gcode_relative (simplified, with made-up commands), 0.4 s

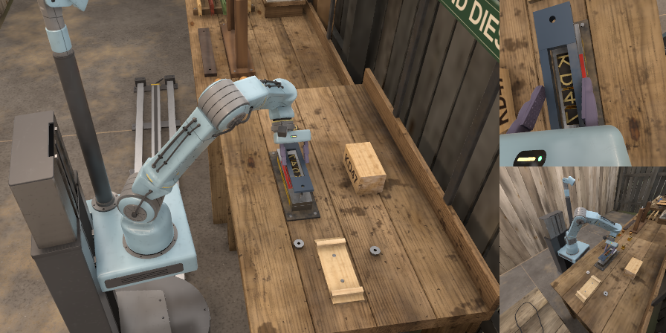R 488 -5 96, -9 -66 -74, -99 13 1, 56. Base. Camera 82 -1012 1084, 21 70 -68, 96 -28 0

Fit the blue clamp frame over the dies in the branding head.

G91 G1 X-1.1 Y1.4 Z-6.3 A0.0 B-0.2 C0.0 S45.9
